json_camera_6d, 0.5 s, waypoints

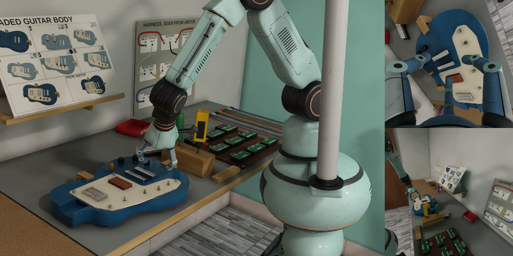R -102 89 1284, -17 67 73, -27 68 -68, 66, tips 0 -48 147, 32 19 146, -32 19 147. Base. Camera 626, 7 -94 -34
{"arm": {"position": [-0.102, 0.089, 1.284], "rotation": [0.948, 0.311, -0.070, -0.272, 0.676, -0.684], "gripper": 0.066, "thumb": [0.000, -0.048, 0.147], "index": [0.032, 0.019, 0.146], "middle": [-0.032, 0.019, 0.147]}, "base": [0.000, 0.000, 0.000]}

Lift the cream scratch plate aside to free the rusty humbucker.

{"arm": {"position": [-0.096, 0.135, 1.214], "rotation": [0.920, 0.196, 0.339, -0.113, 0.962, -0.249], "gripper": 0.028, "thumb": [0.000, -0.025, 0.147], "index": [0.017, 0.010, 0.147], "middle": [-0.017, 0.010, 0.147]}, "base": [0.000, 0.000, 0.000]}
